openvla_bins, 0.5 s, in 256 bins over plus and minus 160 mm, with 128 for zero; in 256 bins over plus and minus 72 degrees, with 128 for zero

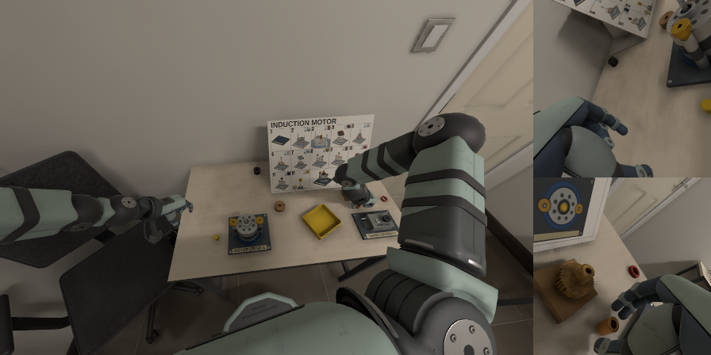R 373 111 716, 5 62 78, 96 -26 14, 32, tips 13 17 104, 20 62 105, 6 61 105, -8 34 56. L -272 128 586, -1 63 77, -52 66 -54, 26, tips 13 -13 104, 13 -66 105, 5 -36 62, -8 -34 55. Base. Head -16 51. Camera 646, 0 -63 -78

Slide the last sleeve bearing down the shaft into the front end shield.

129 128 128 128 128 128 70 128 132 128 128 124 128 127 124 128 128 128 128 128 128 128 128 128 128 81 128 128 128 128 128 128 128 128 128 128 128 128 128 128 128 128 128
